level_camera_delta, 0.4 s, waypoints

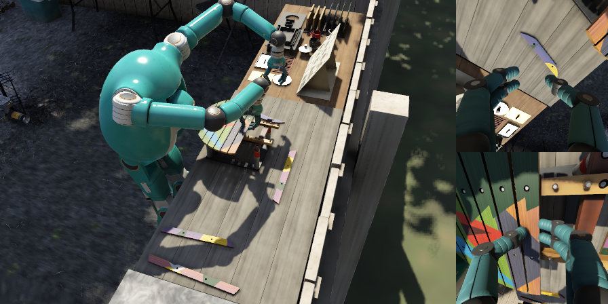R 58 1235 1487, -23 97 9, 91 24 -34, 15, tips 0 -16 144, 12 17 145, -12 17 145. L 207 1184 1756, -1 100 0, -97 -1 -25, 39, tips 0 29 145, 12 -27 146, -12 -27 146. Base. Camera 2134, -2 69 73, 100 2 0

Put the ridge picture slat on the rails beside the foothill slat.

R500500500500500500505t500498500i500502500m500502500 L500500500500500500501t500500501i500500500m500500500 B500500500
